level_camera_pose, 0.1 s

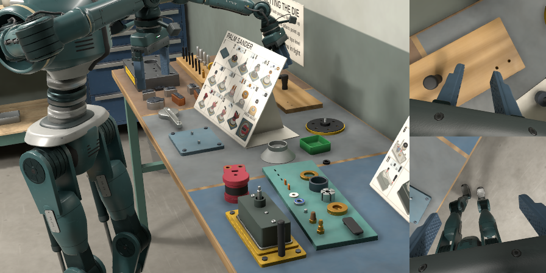R -161 503 1599, 0 100 0, -44 0 -90, 110. L 250 691 2261, 38 91 -17, -41 0 -91, 38. Base. Camera 832, -2 39 92, 100 6 0
R460626650500600500456500410110 L562673815538591483459500409038 B500500500

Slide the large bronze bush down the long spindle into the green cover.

B476525508
